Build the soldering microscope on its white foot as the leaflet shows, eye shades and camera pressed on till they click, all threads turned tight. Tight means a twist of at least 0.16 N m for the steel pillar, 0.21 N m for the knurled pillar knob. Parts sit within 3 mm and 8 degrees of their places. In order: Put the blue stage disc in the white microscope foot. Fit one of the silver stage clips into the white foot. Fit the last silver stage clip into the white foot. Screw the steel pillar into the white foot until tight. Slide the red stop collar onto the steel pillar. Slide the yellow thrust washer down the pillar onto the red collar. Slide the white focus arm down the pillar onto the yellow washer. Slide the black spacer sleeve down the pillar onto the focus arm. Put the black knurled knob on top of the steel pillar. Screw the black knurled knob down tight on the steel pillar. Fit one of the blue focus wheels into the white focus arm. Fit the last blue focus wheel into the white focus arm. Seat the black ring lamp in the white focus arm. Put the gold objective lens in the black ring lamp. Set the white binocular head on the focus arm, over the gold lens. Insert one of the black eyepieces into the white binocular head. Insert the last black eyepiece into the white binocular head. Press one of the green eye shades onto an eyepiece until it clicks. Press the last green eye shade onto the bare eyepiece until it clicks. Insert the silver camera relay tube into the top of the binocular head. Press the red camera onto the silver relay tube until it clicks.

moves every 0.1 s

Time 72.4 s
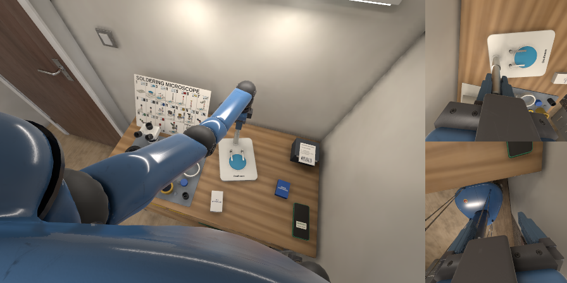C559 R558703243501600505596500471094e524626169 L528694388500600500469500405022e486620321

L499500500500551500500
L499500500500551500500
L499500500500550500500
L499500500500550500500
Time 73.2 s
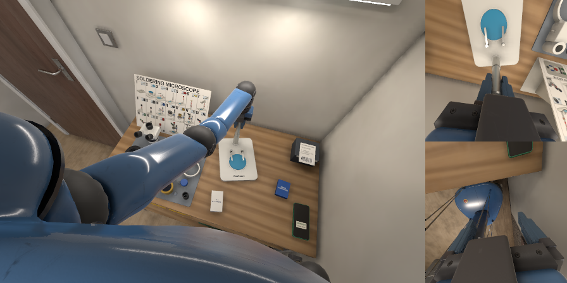C559 R558703243501600505596500471094e524626170 L528694388500600500404500528022e486621321

L500500500500517500500
hold
hold
L500500500500499500510
L500500500500499500509
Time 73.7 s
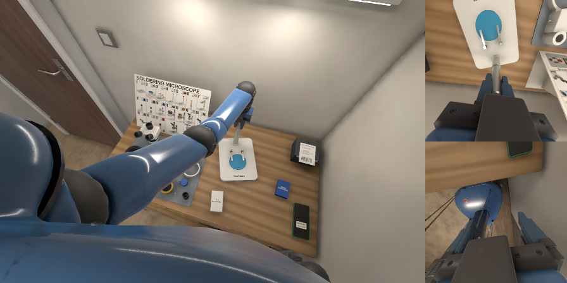C559 R558703243501600505596500471094e524626170 L528694388500600500406500535022e487621321

hold
hold
hold
hold
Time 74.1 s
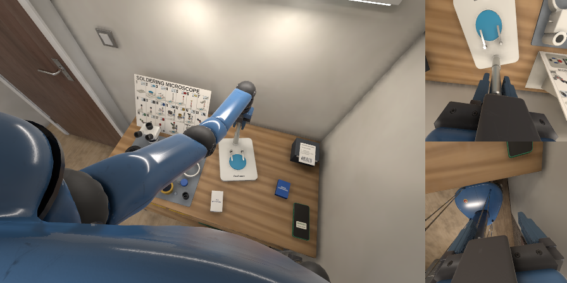C559 R558703243501600505596500471094e524626170 L528694388500600500406500535031e487621321

L500499500500495500500
L500499500500475500500
L500499500500456500500
L500500500500448500500
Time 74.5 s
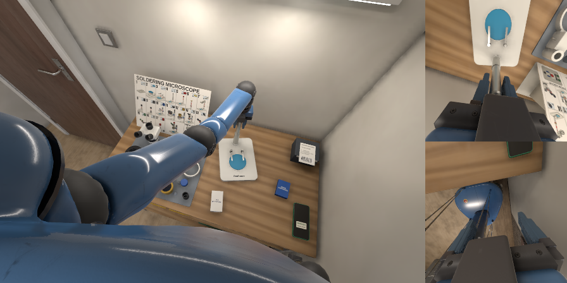C559 R558703243501600505596500471094e524626170 L528694388500600500400500499031e487620322

L500500500500447500500
L500500500500447500500
L500500500500447500500
L500499500500447500500
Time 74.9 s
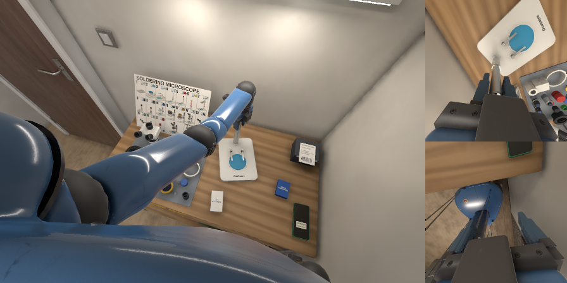C559 R558703243501600505596500471094e524626170 L528694388500600500432500426031e487620322

L500499500500447500500
L499500499500447500500
L499500499500447500500
L500500500500447500500
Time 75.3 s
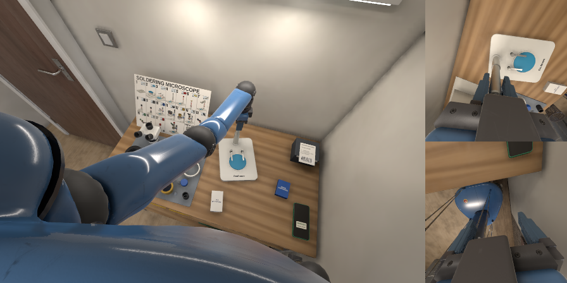C559 R558703243501600505596500471094e524626170 L528694388500600500508500400031e486621321

L500500500500447500500
L500500500500447500500
L500500500500447500500
L500499500500447500500
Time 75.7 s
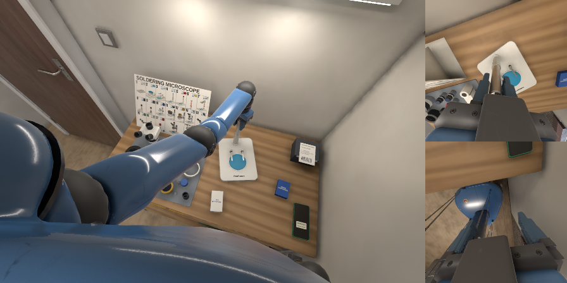C559 R558703243501600505596500471094e524626170 L528694388500600500579500438031e487620321

L500499500500452500500
L500500500500472500500
L500500500500491500500
hold
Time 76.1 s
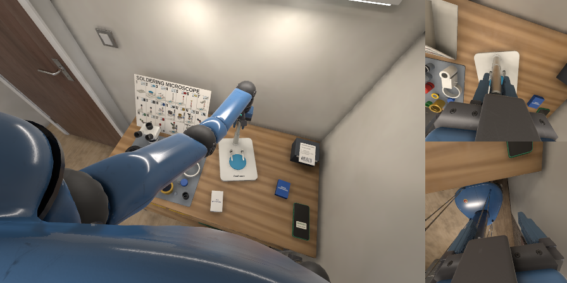C559 R558703243501600505596500471094e524626170 L528694388500600500598500479031e487620322

L500499500500501500481
hold
hold
hold
